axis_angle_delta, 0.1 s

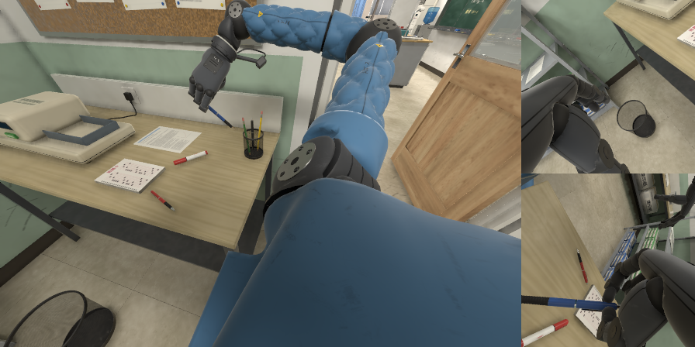R 421 -516 246, 54 -14 -83, 5 99 -13, 0, tips 17 34 107, 25 54 108, 6 44 65, -14 43 58. L 495 -47 238, 0 0 -100, -100 0 0, 96, tips 17 13 122, 29 -106 123, 6 -107 125, -18 -107 121. Camera 129 -82 443, 20 -71 -68, -96 -28 0

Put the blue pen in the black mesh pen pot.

right position: -1.7 -1.5 1.9; rotation: 0.33 -0.72 -0.62 8.9; thumb: 0.1 0.4 -0.1; index: 0.0 -0.4 -0.2; middle: 0.0 0.1 0.0; ring: 0.0 0.0 -0.1
left position: 0.0 0.0 0.0; rotation: -0.26 -0.97 -0.01 0.1
